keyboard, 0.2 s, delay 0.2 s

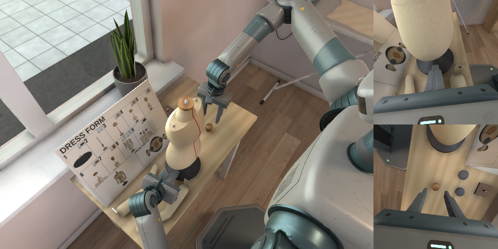R 136 847 652, 1 100 -1, -86 1 51, 56. L -13 919 412, 36 65 67, 88 0 -47, 0. Base. Camera 948, 3 81 58, 100 -4 0

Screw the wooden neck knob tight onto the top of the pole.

-
